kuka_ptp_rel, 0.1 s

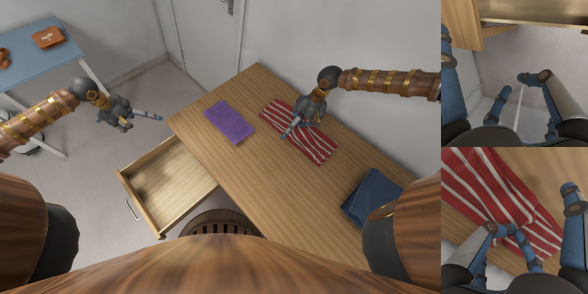R joints 60 89 -120 103 81 -61 4, 620 -388 828, 0 0 -100, 76 65 0, 0, tips 0 -10 177, 123 0 173, 0 9 177, -124 0 173. L joints 82 70 -104 115 61 -73 37, 602 421 870, 24 -7 -97, -97 -1 -24, 24, tips 0 22 179, 146 0 158, 0 -22 179, -146 0 157. Torso joints 371. Base. Head 0 63. Camera 99 0 1595, 45 0 -89, 0 -100 0

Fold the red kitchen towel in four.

R: GRIP(51.1)
R: SET_thumb({thumb_x 0.0, thumb_y -6.0, thumb_z 1.0})
R: SET_index({index_x 2.2, index_y 0.0, index_z -2.0})
R: SET_middle({middle_x 0.0, middle_y 4.7, middle_z 0.6})
R: SET_ring({ring_x -3.1, ring_y 0.0, ring_z -3.0})
